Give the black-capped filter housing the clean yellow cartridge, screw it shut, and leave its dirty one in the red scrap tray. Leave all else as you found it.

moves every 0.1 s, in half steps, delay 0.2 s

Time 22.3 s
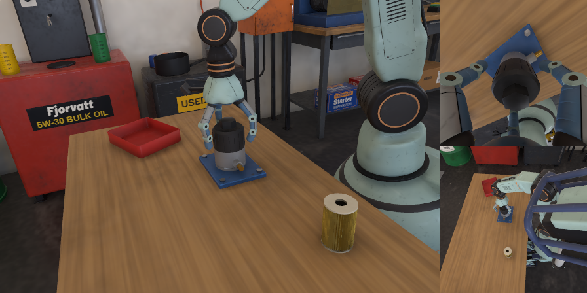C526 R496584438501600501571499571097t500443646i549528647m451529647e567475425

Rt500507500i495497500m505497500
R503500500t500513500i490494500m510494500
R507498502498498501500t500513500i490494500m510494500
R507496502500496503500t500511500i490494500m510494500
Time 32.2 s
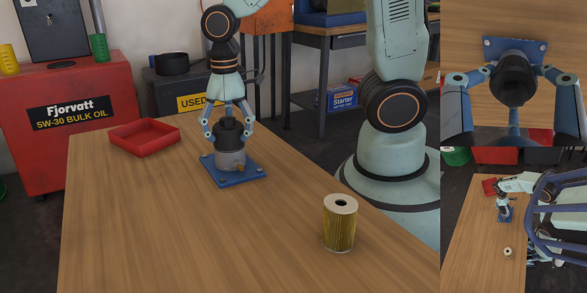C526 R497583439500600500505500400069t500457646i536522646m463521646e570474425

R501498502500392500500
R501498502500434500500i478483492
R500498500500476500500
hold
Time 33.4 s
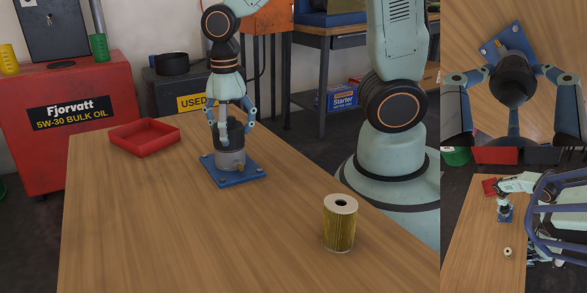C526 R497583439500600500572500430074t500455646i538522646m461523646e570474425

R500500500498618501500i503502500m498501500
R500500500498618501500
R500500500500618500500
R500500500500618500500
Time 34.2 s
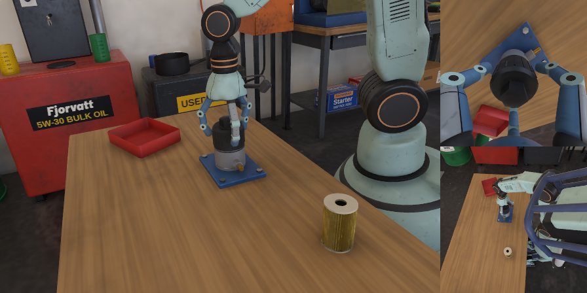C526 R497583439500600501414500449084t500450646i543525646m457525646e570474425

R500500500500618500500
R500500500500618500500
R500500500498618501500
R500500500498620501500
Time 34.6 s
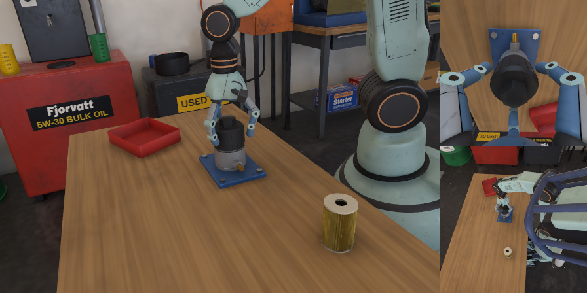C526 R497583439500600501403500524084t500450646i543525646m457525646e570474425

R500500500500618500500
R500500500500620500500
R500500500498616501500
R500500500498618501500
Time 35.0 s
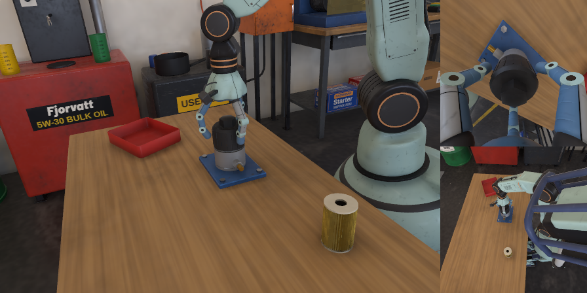C526 R497583439500600500469500595084t500450646i543525646m457525646e570474425

R500500500500620500500
R500500500500618500500
R500500500500604500500
R500500500500566500500
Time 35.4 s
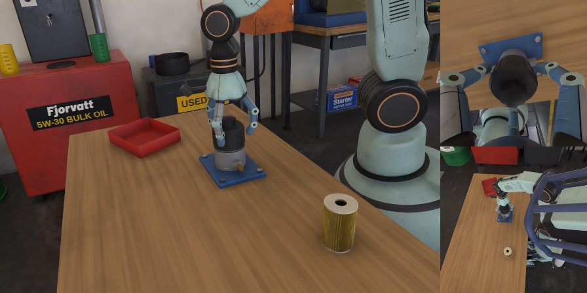C526 R497583439500600500544500590084t500450646i543525646m457525646e570474425

R500500500500524500500
hold
R500500500500500500500
Rt500505500i496497500m504498500
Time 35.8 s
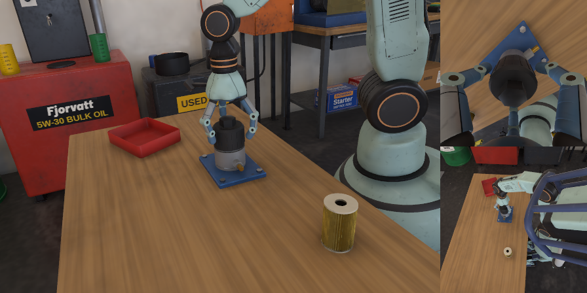C526 R497583439500600500576500565084t500450646i543525646m457525646e570474425

hold
R500500500500498500500t500505500i496497500m504498500
R499500498500496500500t500505500i496498500m504498500
R499500498500488500500t500505500i496498500m504497500
R500500500500452500500t500500501i499500500m504498500
R500500500500410500500t500510498i486491497m514492497
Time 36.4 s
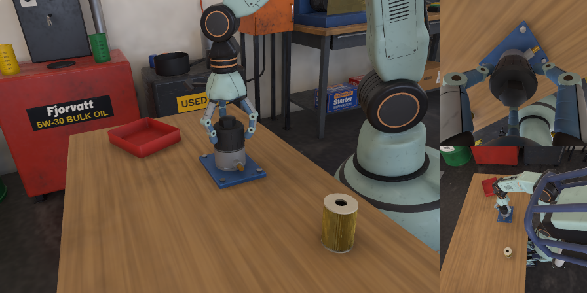C526 R497583439500600500575500566074t500455646i539522646m461523646e569474425

R500500500500388500500t500522494i472483490m528485490
R500500500500382500500t500531489i462477483m538480483
R500498500500382500500t500528491i466480485m535482485
R500498500500380500500t500524493i469482488m531483488
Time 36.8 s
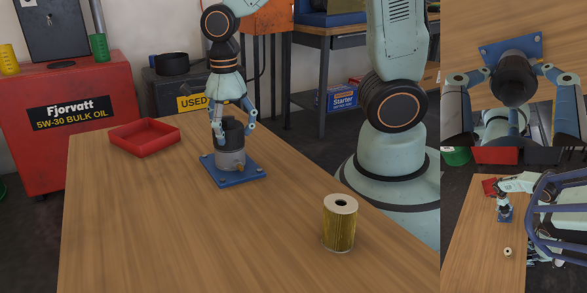C526 R497583439500600500528500596069t500458646i537522646m463521646e569474425

R500498500500382500500t500522494i472483490m528485490
R500498500500382500500t500520495i474484491m527486491
R500498500500380500500t500519495i476485492m525487492
R500498500500380500500t500518496i477485493m524488493
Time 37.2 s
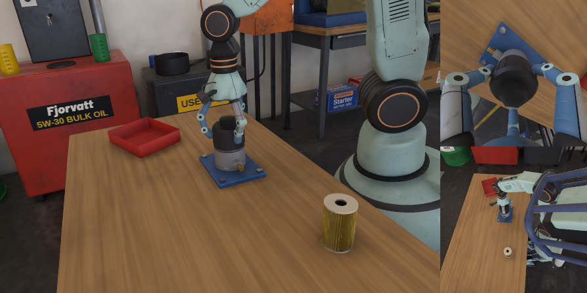C526 R497583439500600500443500582068t500458646i537522646m463521646e570474425

R500498500502382499500
R500498500502382499500t500517496i477486493m524489493
R500498500500384500500
R500498500500384500500
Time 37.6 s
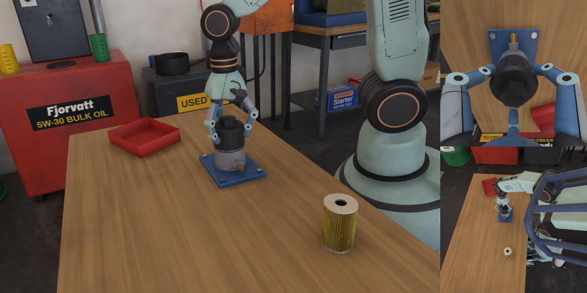C526 R497582439500600500400500506069t500458646i537521646m463521646e570474425

R500498500500382500500i477486493m523489493
R502498499500382500500
R502498499503380500500
R502498499503380500500
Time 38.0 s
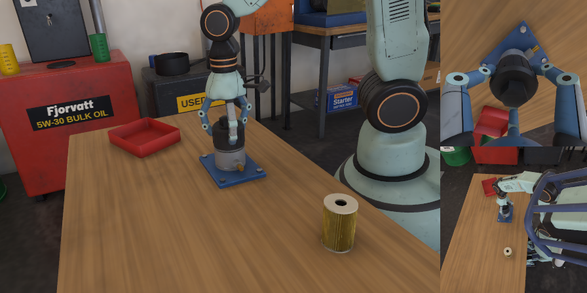C526 R497582439500600499440500420069t500458646i537521646m463521646e570474425

R502498499500382500500
R500498500500380500500
R500498500500382500500
R502498499500392500500
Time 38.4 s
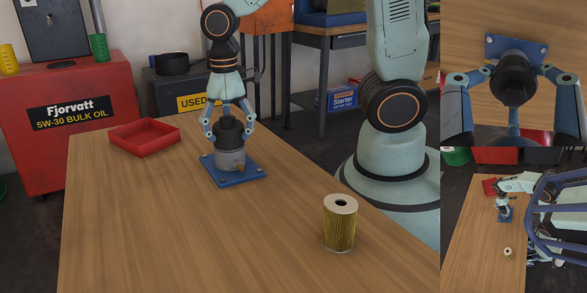C526 R497582439500600500525500403069t500458646i537521646m463521646e570474425

R502498499501432502500
R502500499501476502500
hold
hold
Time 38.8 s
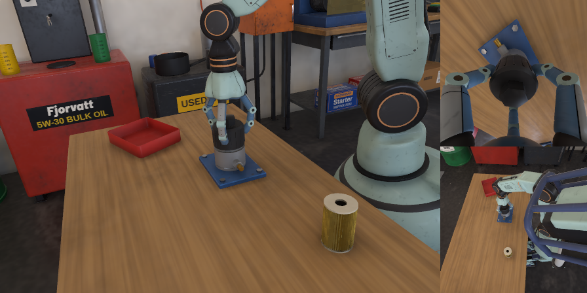C526 R497582439500600500576500435069t500458646i537521646m463521646e570474425

R500498500500502500500t500509499i488493498m512495498
Rt500499500i499500500m500500501
R500500500500504500500t500498500i502501500m498501500
R501500502500512500500t500496500i503502500m496502500
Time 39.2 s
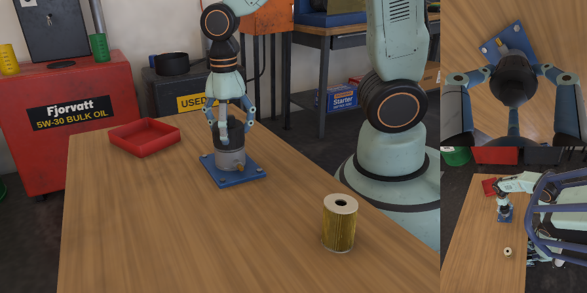C526 R497582439500600500577500436070t500457646i538521646m463521646e570474425

R500500500500550500500t500494500i505503500m494503500
R500500500500590500500i504504500m495503500
R500500500500610500500i503502500m497502500
R500500500500618500500t500499500i501501500
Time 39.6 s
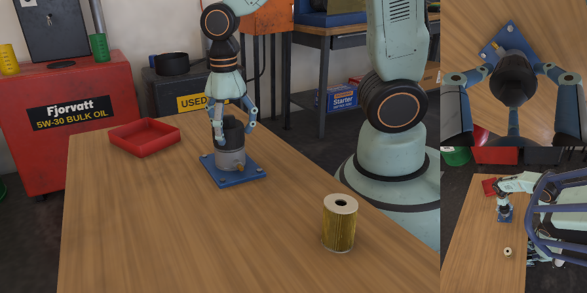C526 R497582439500600500549500413082t500451646i543524646m457524647e570474425

R500500500500618500500
R500500500498618501500
R500500500498620501500
R500500500500618500500
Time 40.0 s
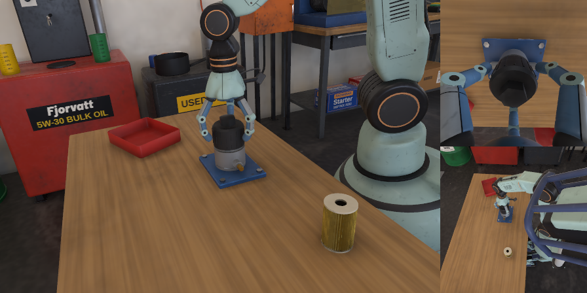C526 R497582439500600500464500407084t500450646i543525646m457525647e570474425

R500500500500620500500
R500500500500618500500
R500500500500620500500
R500500500500618500500
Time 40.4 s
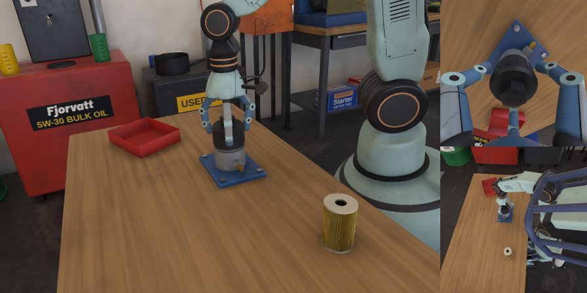C526 R497582439500600500405500470084t500450646i543525646m457525647e570474425

R500500500498616501500
R500500500498618501500
R500500500500620500500
R500500500500618500500
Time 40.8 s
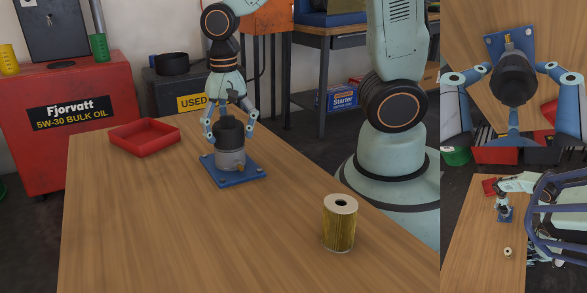C526 R497582439500600500411500545084t500450646i543525646m457525647e570474425

R500500500500618500500
R500500500498620501500
R500500500498620501500
R500500500500616500500
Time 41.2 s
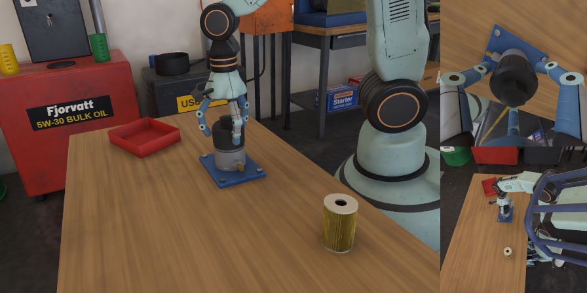C526 R497582439500600500491500600084t500450646i543525646m457525647e570474425

R500500500500616500500
R500500500500606500500
R500500500500566500500
R500500500500524500500
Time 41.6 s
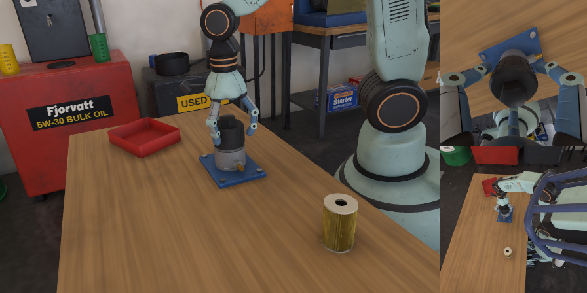C526 R497582439500600500561500579084t500450646i543525646m457525647e570474425

hold
hold
Rt500505500i495498500m504498500
R500500500500498500500
R500500500500496500500t500505500m504498500
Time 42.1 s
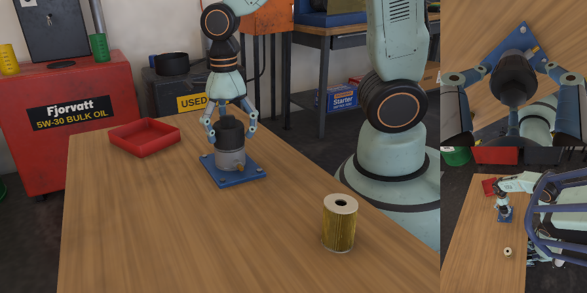C526 R497582439500600500575500566084t500450646i543525646m457525647e570474425

R502500499500490500500t500505500i496497500m504497500
R502500499502452499500t500505500i496497500m504497500
R500500500502410499500t500499500i500499500m504497500
R500500500500388500500t500511498i486491497m514492497
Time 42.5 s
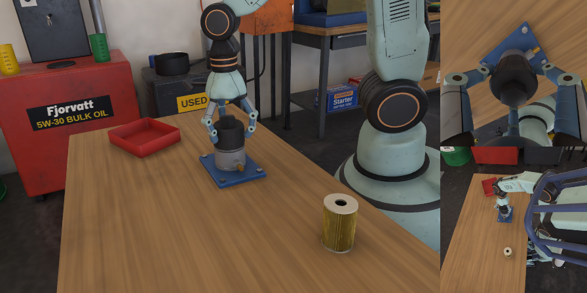C526 R497582439500600500570500572073t500456647i539523646m461522647e570474425

R500500500500384500500t500523494i472482490m527485490
R500500500500382500500t500532490i462477483m536480484
R499498498500380500500t500528491i466479485m533482486
R499498498500382500500t500524493i470480488m529484489
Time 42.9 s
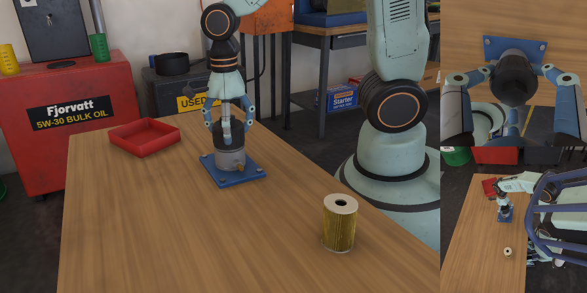C526 R497582439500600500482500598068t500458646i537523646m464520646e570474425

R500498500500380500500t500521494i474481490m526485490
R500498500500380500500t500519495i476483492m524487492
R499498498500382500500t500517496i478484493m522488493
R499498498502382499500i479484493
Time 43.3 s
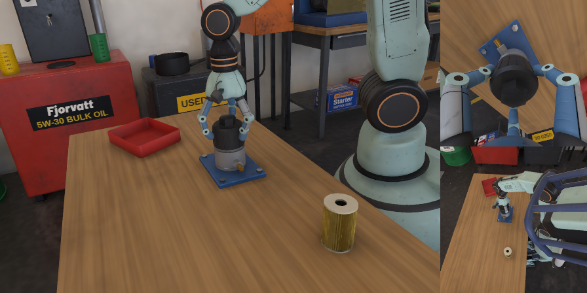C526 R497582439500600500418500558068t500458646i537523646m464521646e570474425

R499498498502380499500t500516496m521489494
R500498497500380500500i480485494
R502498499500384500500
R502498499500380500500t500518496i479484493m522489494
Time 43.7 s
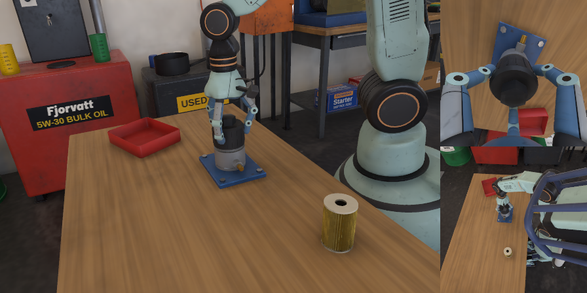C526 R497582439500600500404500473069t500457646i537522646m464520646e570474425

R502498499502380499500
R502498499502382499500
R502498499500384500500
R502496499500382500500
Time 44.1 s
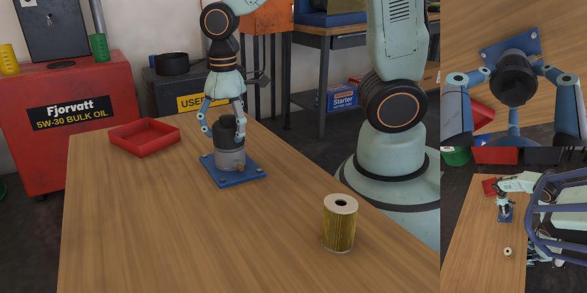C526 R497582439500600500460500408069t500458646i537522646m463521646e570474425

R502496499501380502500
R502496499501382502500
R503496500502392499500
R501496502502434499500
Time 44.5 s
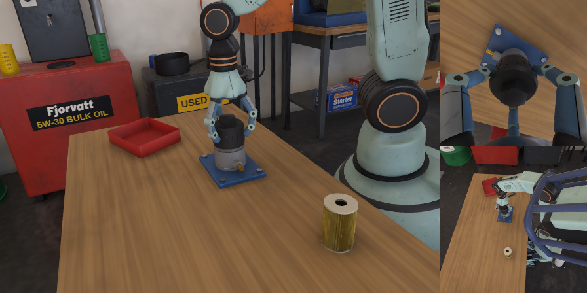C526 R497582439500600500546500411069t500457646i537522646m464520646e570474425

R500498500500476500500
hold
hold
R498486501t500518496i479485494m520490494
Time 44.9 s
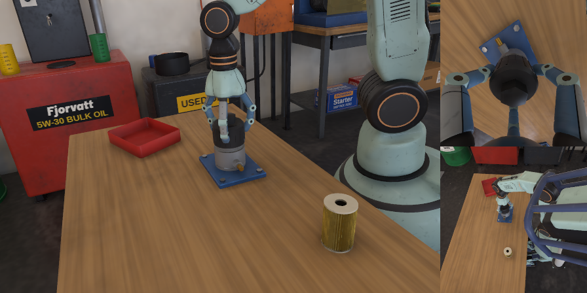C526 R497581439500600500578500437069t500457646i538522646m464521646e571474425

R498468501500500500500
R500454500
R496444498500498500500
R466442496
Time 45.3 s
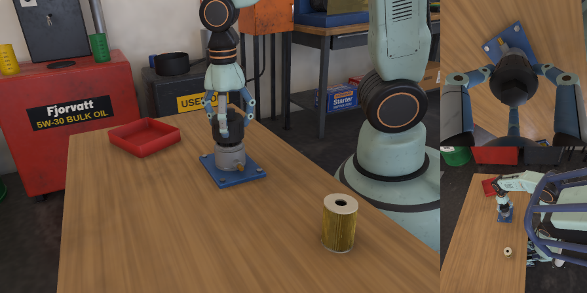C526 R497575439500600500577500437069t500457646i538522646m465521646e573473425

R434450493500498500500
R406472489499496498500t500517496i478485493m518488494
R392496487
R395522487500498500500
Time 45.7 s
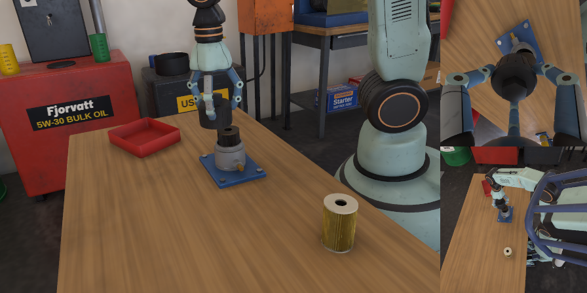C526 R488565437500600500579500438069t500457646i538522646m465522646e571474425

R403546489501498502500
R428574492500498503500
R455594494500496503500
R478600497
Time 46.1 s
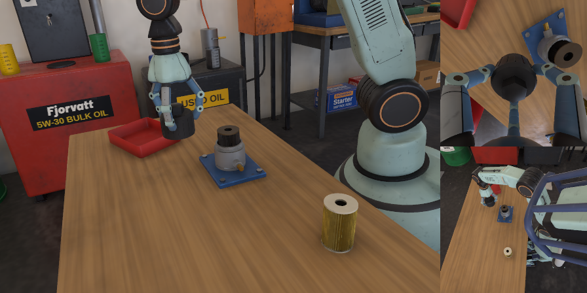C526 R464574434501600500580499440069t500457646i538522646m465521646e546482427

R492596499500498503500t500518495i477484492m518487494
R500580500498498501500
R503560500500498500500
R503540500t500520495m520487493
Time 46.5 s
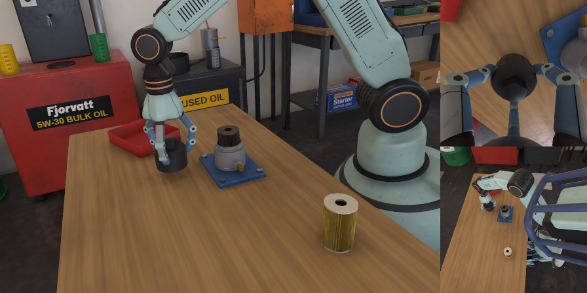C526 R461592434500600500581500441069t500457646i538521646m465521646e537486427

R502520499t500521495i476484492m521487493
R502514499i475483491m521486493
R500514500500498500500
hold
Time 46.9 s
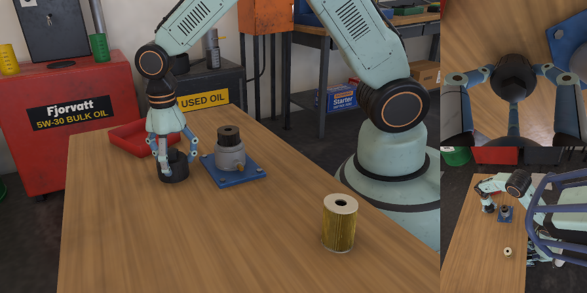C526 R461598434500600500581500442068t500457646i537521646m465520646e534489427

Rt500522495
R497500500
hold
hold
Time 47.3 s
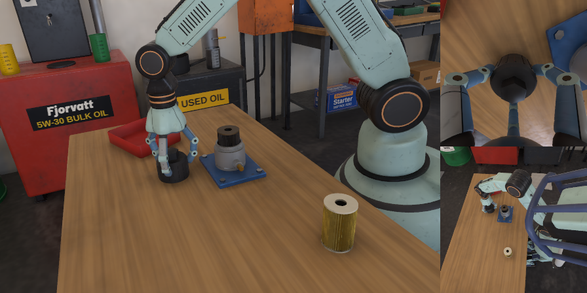C526 R461598434500600500582500442068t500457646i537521646m465520646e534489427

hold
hold
R500500500
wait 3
R503508500t500517496i481486494m516489495
R503514500t500506499i493495499m506496499
Rt500499500i501501500m499501500
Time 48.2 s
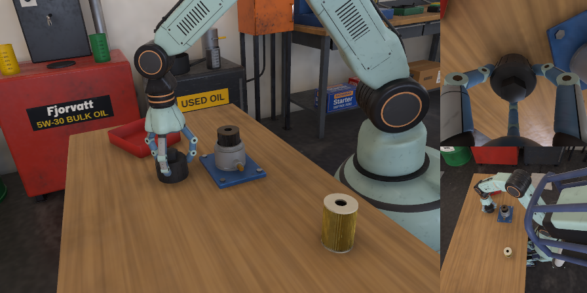C526 R461598434500600500582500443068t500456646i537521646m465520646e534489427

R503508500499498498500t500497500i503502500m498502500
R503492500t500496500i504503500m496503500
R503466500500502500500t500493500i507504500m492506500
R500442500i505503501m493505501
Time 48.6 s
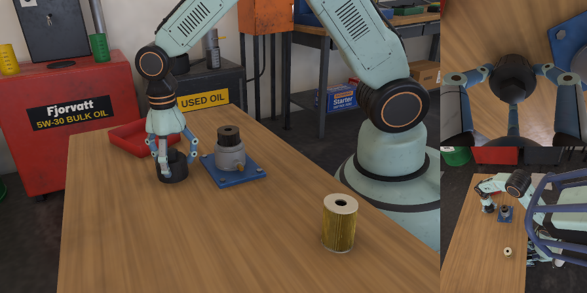C526 R461599434500600500582500443073t500454646i538522646m463521646e534489428

R503430500t500497501m495503501
R520424503502502499500
R539424505t500501500
R563440507499502498500
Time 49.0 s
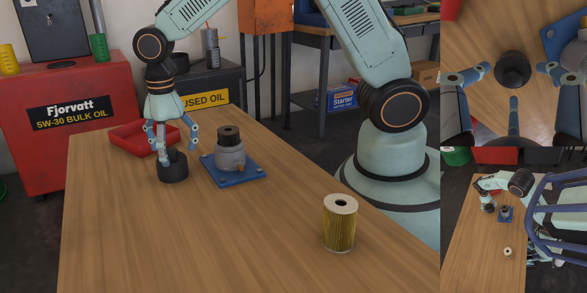C526 R462588434499600500582500443087t500447646i544526646m456526646e539485427

R583460510499502498500
R591476511
R591486511500502500500
R584492511
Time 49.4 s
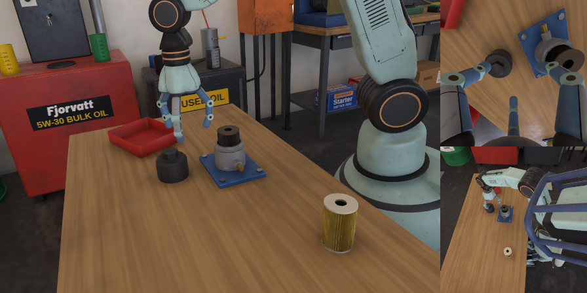C526 R475575436500600500581500441087t500448646i545526647m455526647e554478427

R570498509500502497500
R550504507
R534510504
R517508502
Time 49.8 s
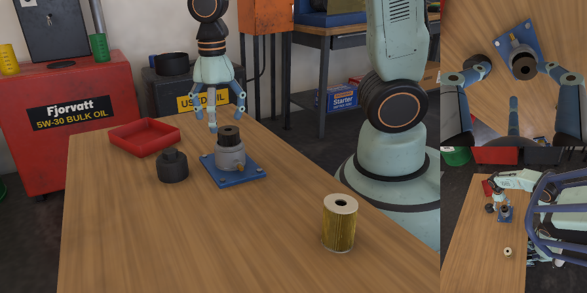C526 R493573438499600500580501440087t500448646i545526647m455526647e571474425

hold
hold
R500500500
R502502499500502500500t500506500i495497500m505497500
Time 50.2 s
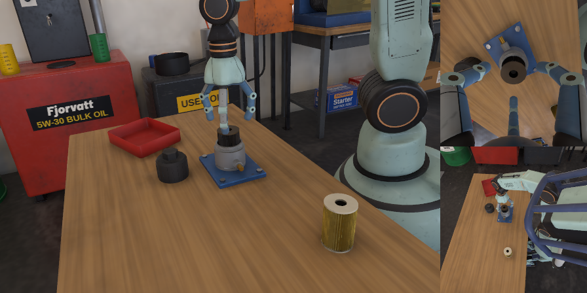C526 R497574439500600500580500440087t500448646i545526647m455526647e574473425

R500514500t500512500i490494500m510494500
R500526500500500500500t500512500i490494500m510494500
R500532500t500512500i490494500m510494500
R500534500t500512500i489494500m511494500
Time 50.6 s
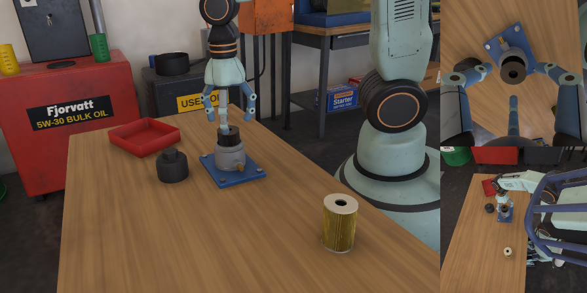C526 R497575439500600500579500439078t500454647i541524647m459524647e573473425

R500528500t500505500i496498500m504498500
R500522500t500508498i489494497m511494497
Rt500518493i477487490m523487490
Rt500528487i466480480m534480480
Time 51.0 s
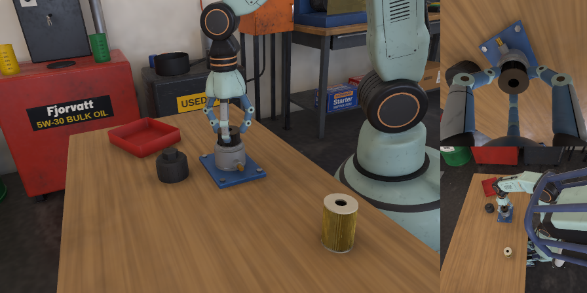C526 R497583439500600500580500439052t500467647i530517647m470517647e569474425

R500502500t500529486i466480479m535480479
Rt500528487i467480480m534481480
hold
hold
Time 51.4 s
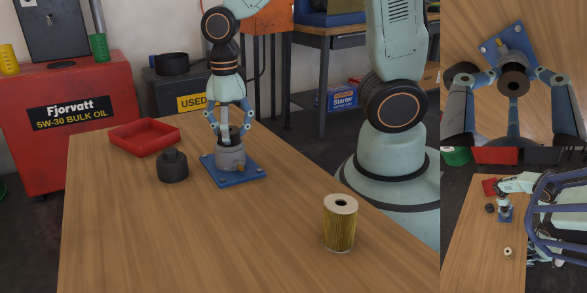C526 R497584439500600500580500439046t500469645i527516645m472516645e569474425

R500486500500502500500
R500468500500504500500
R500450500500506500500
R500436500500508500500
R500422500500508500500
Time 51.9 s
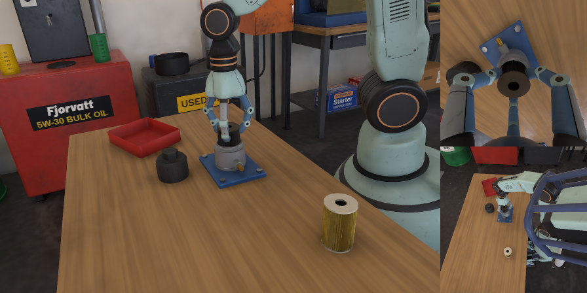C526 R497579439500600500578500438046t500469645i527516645m472516645e572474425

R495416504500508500500
R468434524500510500500
R438462547500510500500
R419492562500508497500
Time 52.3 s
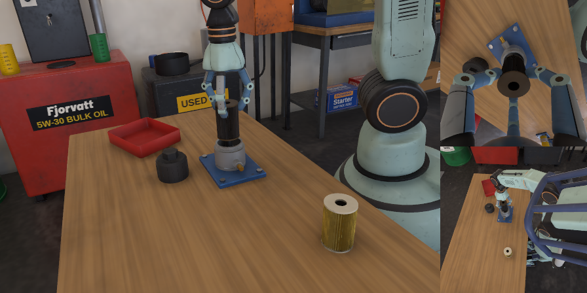C526 R497564439500600500575500434046t500469645i527516645m472516645e578473424

R414510566502508499500
R416518564500510500500
R417520566501510502500
R414522568501508502500
